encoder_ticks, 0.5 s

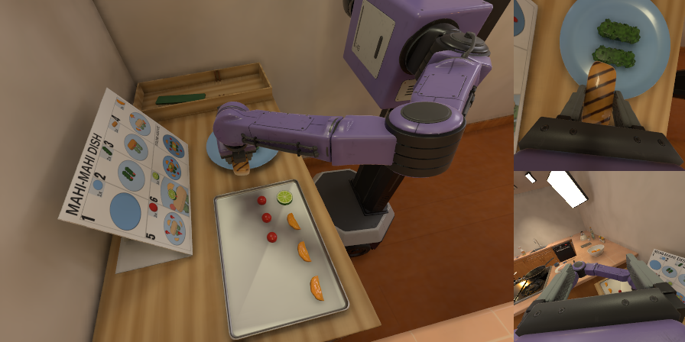R joints 166 38 56 118 56 -20 107, 371 78 554, 22 97 -7, 97 -23 -10, 94. L joints 97 54 72 93 93 73 -74, 547 205 78, 4 -40 -91, -100 -10 1, 49. Torso joints 729. Camera 508 701 593, -1 -64 -77, -99 10 -7
3937,2485,2686,3392,2681,1822,3264,94,3155,2662,2863,3102,3108,2881,1205,49,729

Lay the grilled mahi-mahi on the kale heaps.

3937,2485,2687,3392,2681,1823,3264,94,3133,2507,2876,3130,3067,2788,1444,47,729
